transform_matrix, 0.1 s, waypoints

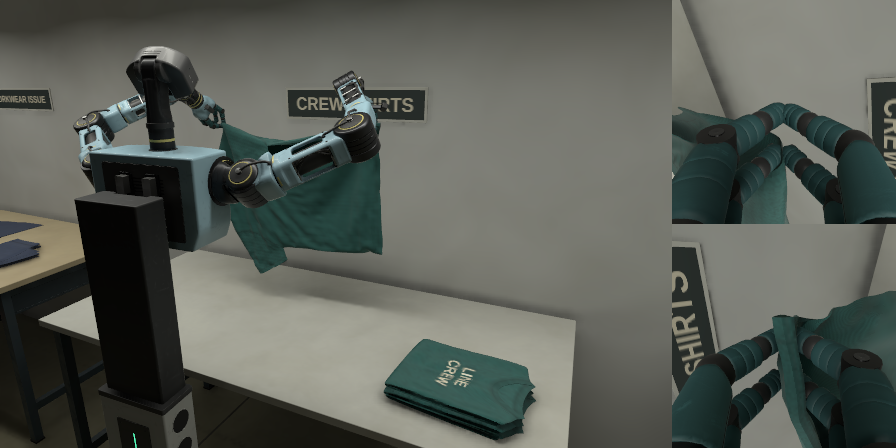R 617 -342 703, 82 0 -57, -57 -1 -82, 0, tips 18 -4 132, 19 9 132, -19 8 132, -19 -6 131. L 622 254 699, 82 0 -58, 55 -26 79, 0, tips 19 4 131, 19 -4 133, -19 -7 133, -19 4 132. Base. Camera -874 -880 865, 87 39 -30, 40 -92 -2
right matrix: 0.002 -0.573 0.820 0.617 -1.000 -0.008 -0.003 -0.342 0.008 -0.820 -0.573 0.703; gripper: 0.000; thumb: 0.018 -0.004 0.132; index: 0.019 0.009 0.132; middle: -0.019 0.008 0.132; ring: -0.019 -0.006 0.131
left matrix: 0.152 0.555 0.818 0.622 0.966 -0.257 -0.005 0.254 0.208 0.791 -0.575 0.699; gripper: 0.000; thumb: 0.019 0.004 0.131; index: 0.019 -0.004 0.133; middle: -0.019 -0.007 0.133; ring: -0.019 0.004 0.132
base: 0.000 0.000 0.000

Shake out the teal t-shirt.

right matrix: 0.003 -0.572 0.820 0.616 -1.000 -0.009 -0.003 -0.341 0.009 -0.820 -0.572 0.704; thumb: 0.018 0.024 0.112; index: 0.019 -0.032 0.101; middle: -0.019 -0.032 0.101; ring: -0.019 0.032 0.101
left matrix: 0.151 0.555 0.818 0.621 0.967 -0.256 -0.005 0.255 0.206 0.792 -0.575 0.699; thumb: 0.019 -0.022 0.113; index: 0.019 0.036 0.099; middle: -0.019 0.035 0.098; ring: -0.019 -0.036 0.099
base: 0.000 -0.001 0.000
